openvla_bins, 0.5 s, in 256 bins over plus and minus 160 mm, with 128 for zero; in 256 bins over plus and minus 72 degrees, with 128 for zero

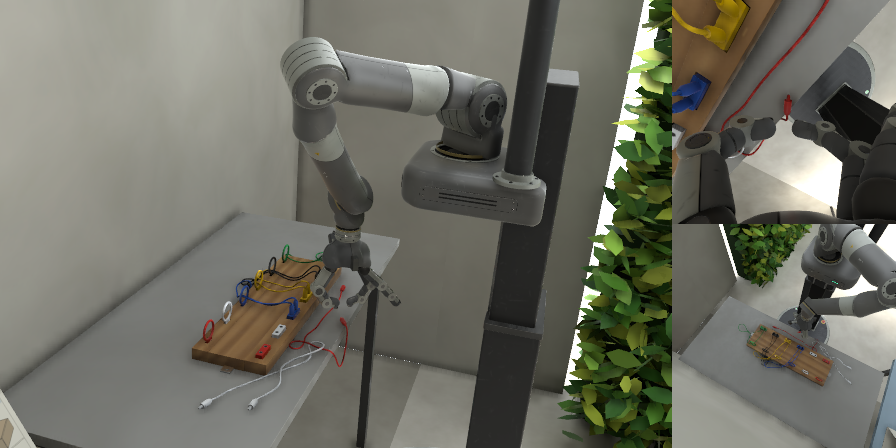R 16 195 1683, -6 93 36, 95 -6 31, 18, tips 0 -22 158, 30 125 157, 0 19 160, -30 125 157. Base. Camera 851, 6 -93 -37

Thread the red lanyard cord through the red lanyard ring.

131 133 135 129 129 129 30 128 128 128 128 128 128 128 128 128 128 128 128 128 128 128
